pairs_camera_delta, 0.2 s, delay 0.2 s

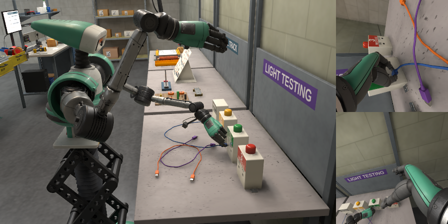R 112 -209 919, 38 25 89, 92 -7 -37, 96, tips 15 -12 123, 21 106 124, 4 106 125, -13 107 122, -28 104 102. L 266 152 1447, 68 68 27, -5 -33 94, 4, tips 15 -33 124, 16 -58 125, 6 -45 63, -10 -43 56, -22 -42 51. Base. Camera 733, -4 -93 -36

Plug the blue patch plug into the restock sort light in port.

R: position x=+1 y=+0 z=+0 | L: position x=+5 y=-1 z=+1 rotation rx=-0.3 ry=+1.2 rz=+0.2 grip=-4 thumb thumb_x=+5 thumb_y=-34 thumb_z=-16 index index_x=+7 index_y=+31 index_z=-17 middle middle_x=+0 middle_y=+0 middle_z=+0 ring ring_x=+0 ring_y=+0 ring_z=+0 little little_x=+1 little_y=+1 little_z=+1 | base forward=+0 left=+0 turn_left=+0.0
